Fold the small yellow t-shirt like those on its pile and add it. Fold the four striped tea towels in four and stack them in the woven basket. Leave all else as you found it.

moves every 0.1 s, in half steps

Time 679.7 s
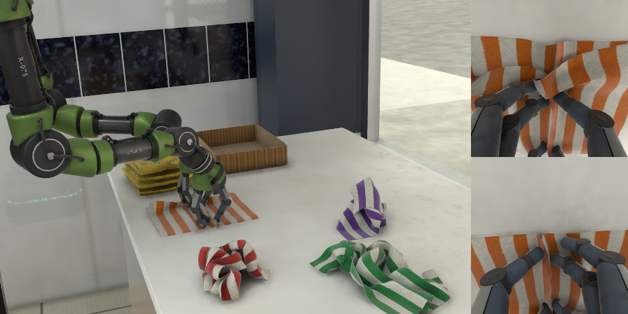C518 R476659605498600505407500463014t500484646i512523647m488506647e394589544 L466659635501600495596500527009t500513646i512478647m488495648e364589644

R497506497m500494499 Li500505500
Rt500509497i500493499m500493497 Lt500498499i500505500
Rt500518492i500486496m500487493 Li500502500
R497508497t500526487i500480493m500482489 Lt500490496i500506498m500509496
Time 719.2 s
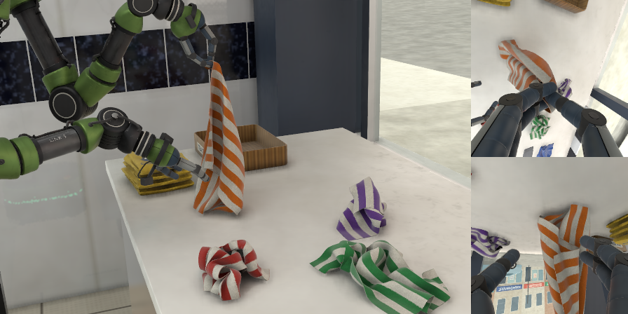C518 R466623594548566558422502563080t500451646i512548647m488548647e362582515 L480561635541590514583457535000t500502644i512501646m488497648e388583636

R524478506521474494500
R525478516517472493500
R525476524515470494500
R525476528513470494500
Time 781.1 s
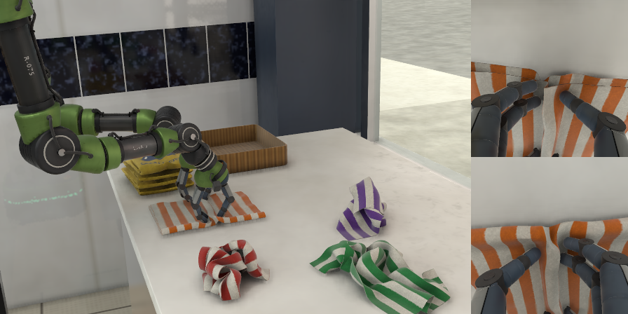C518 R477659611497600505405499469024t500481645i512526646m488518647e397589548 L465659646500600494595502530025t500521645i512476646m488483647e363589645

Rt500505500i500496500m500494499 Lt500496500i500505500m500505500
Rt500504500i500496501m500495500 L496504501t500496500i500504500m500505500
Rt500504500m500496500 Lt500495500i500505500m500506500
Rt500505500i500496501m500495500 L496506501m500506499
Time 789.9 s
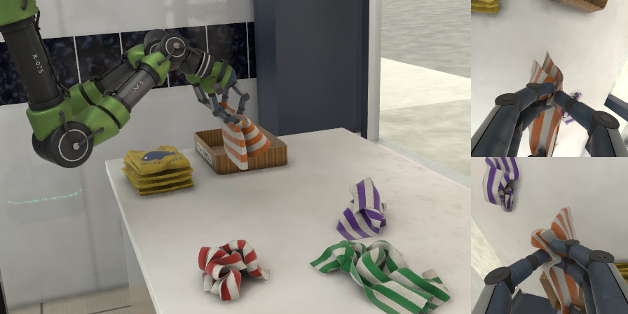C518 R496594618537591518408539493000t500493642i512508643m488507646e402588553 L484594652540591509586460531000t500513644i512498645m488500646e369588645

hold
hold
hold
hold
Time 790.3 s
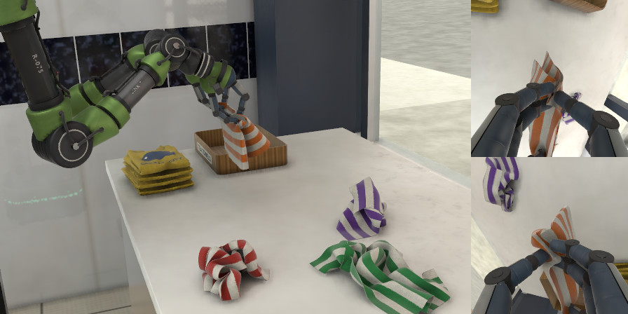C518 R496594618537591518408539493000t500493642i512508643m488507646e402588553 L484594652540591509586460531000t500513644i512498645m488500646e369588645

B500504500
B500512500
B500522500
B500531501
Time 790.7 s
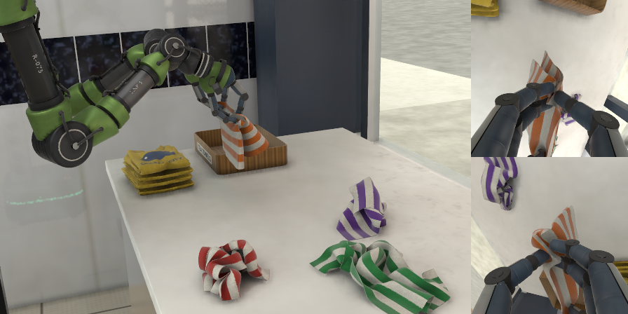C518 R495594621537591518408539493000t500493642i512508643m488507646e401588557 L484594655540591509586459531000t500513644i512498645m488500646e368588649

B500539501
B499546501
B499553501
B500558501
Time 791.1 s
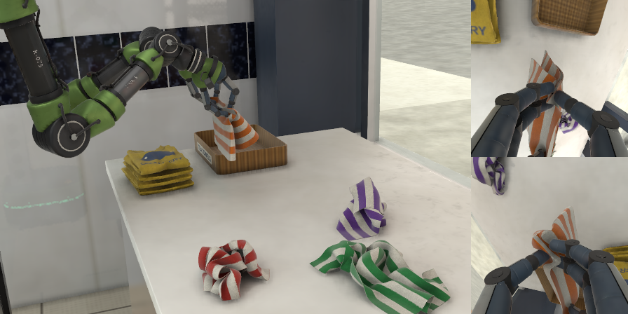C518 R489594640537591518408539493000t500493642i512508643m488507646e395588575 L477594675540591509586460531000t500513644i512498645m488500646e362588667

B500562500
B499566501
B499568501
B500569501
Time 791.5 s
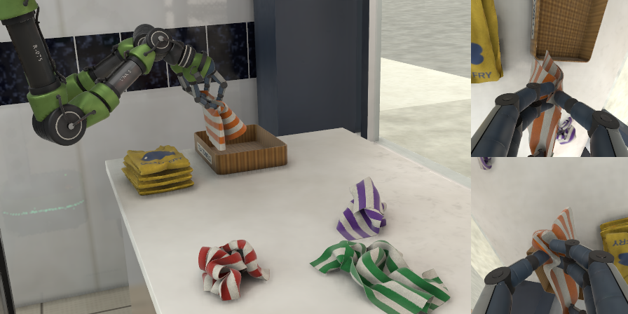C518 R481594666537591518408539492000t500493642i512508643m488507646e387588601 L469594700540591509586460531000t500513644i512498645m488500646e353588693

B500569501
B499568501
B499564501
B500560501
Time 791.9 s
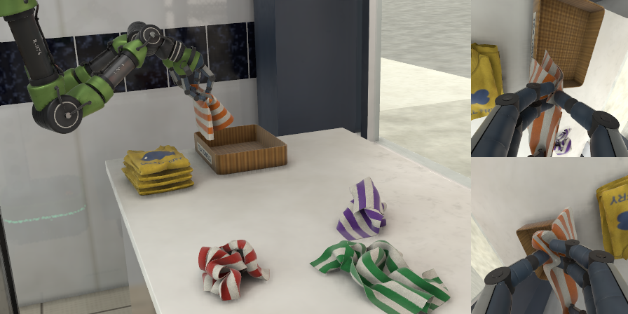C518 R471594694537591518408539492000t500493642i512508643m488507646e378588628 L459594728540591509586460532000t500513644i512498645m488500646e344588719

B500555501
B500550501
B499542501
B500534500
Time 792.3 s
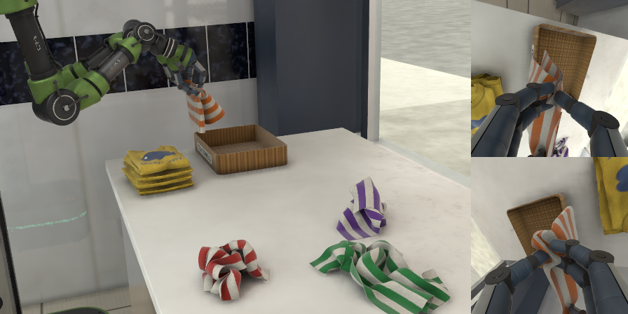C518 R465594714537591518408539492000t500493642i512508643m488507646e371588648 L452594749540591509586460532000t500513644i512498645m488500646e338588740

B500526500
B500518500
hold
hold
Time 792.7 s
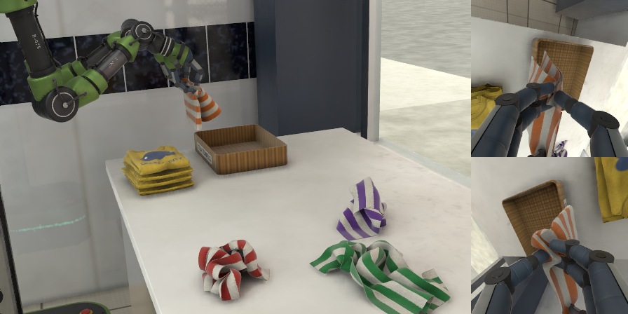C518 R462594722537591518408539492000t500493642i512508643m488507646e369588656 L450594756540591509586460532000t500513644i512498645m488500646e335588747

hold
hold
hold
hold
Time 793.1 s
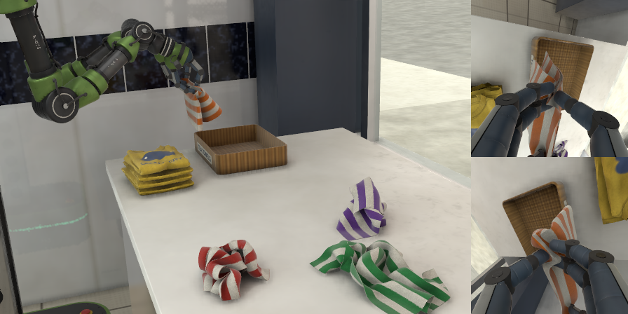C518 R462594721537591518408539492000t500493642i512508643m488507646e369588655 L450594755540591509586460532000t500513644i512498645m488500646e335588747

hold
hold
hold
hold
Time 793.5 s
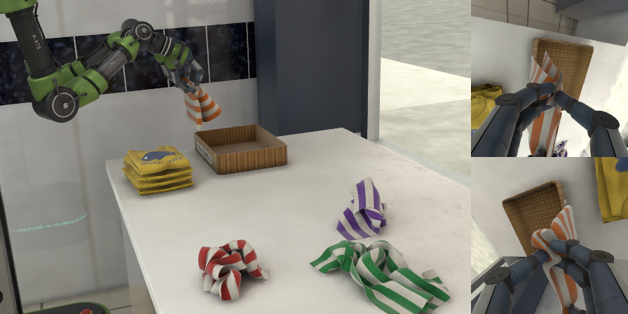C518 R462594721537591518408539492000t500493642i512508643m488507646e369588655 L450594756540591509586460532000t500513644i512498645m488500646e335588747

hold
hold
hold
R525490507499500498500 L525490507
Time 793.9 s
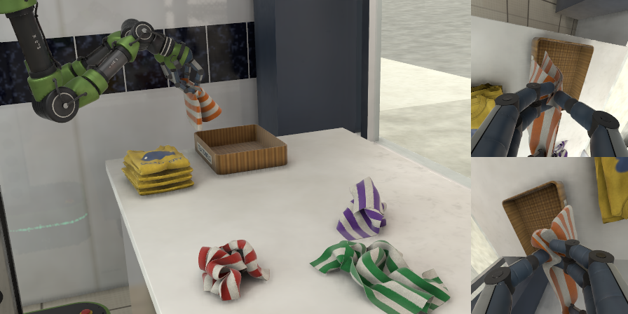C518 R462594721537591518408539492000t500493642i512508643m488507646e369588655 L450594756540591509586460532000t500513644i512498645m488500646e335588747

R551482512499498496500 L554482514501500498500
R576476520 L578476519501500496500
R587474521501496496500 L590474522501500496500
R590472522501496496500 L590472524501500496500
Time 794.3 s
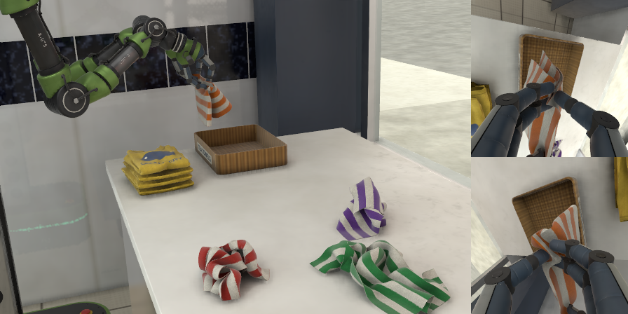C518 R474591724538591518409540490000t500493642i512508643m488507646e376586660 L462591759541591509585458532000t500513644i512498645m488500646e344587747

R587470521500496494500 L590470524503500495500
R587468521 L588470523503500495500
R585468522500496494500 L588470523502500493500
R588468523500496494500 L588470523
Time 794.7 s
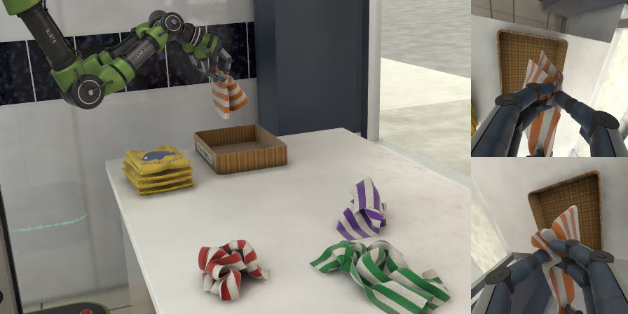C518 R487587728540590519410543489000t500493642i512508643m488507646e386581666 L476587762543590510584456531000t500513644i512498645m488500646e357582748

R590470522500496494500 L590472524500500494500
R590470522 L590470524
R583472520500498494500 L586472524501498496500
R560478514 L561478516501498496500
